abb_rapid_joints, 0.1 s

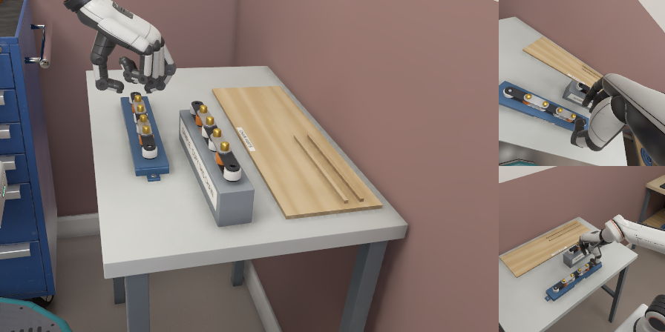R joints -7 -30 131 -27 51 8, 460 33 976, 0 0 -100, 99 -14 0, 20, tips 24 38 155, 24 96 156, 9 62 105, -14 57 94, -31 55 85. Torso joints 364. Base. Camera 373 -928 1392, 28 81 -51, 96 -28 8
MoveAbsJ [-6.7,-30.0,131.2,-26.6,50.9,8.3], vmax, fine, tool0;
g_MoveTo 20.0;
Set_thumb [23.7,37.6,154.9];
Set_index [24.1,96.0,156.3];
Set_middle [9.0,61.8,105.4];
Set_ring [-13.7,57.3,93.9];
Set_little [-30.5,55.3,84.8];
Set_torso [363.5];
Set_base [0.0,0.0,0.0];

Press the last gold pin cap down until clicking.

MoveAbsJ [-1.3,-29.2,129.2,-19.2,50.7,-3.2], vmax, fine, tool0;
Set_thumb [23.4,37.5,154.5];
Set_index [24.0,95.9,156.3];
Set_middle [8.3,62.0,105.7];
Set_ring [-13.7,57.5,93.9];
Set_little [-30.1,55.5,84.1];
Set_base [0.1,0.1,0.0];
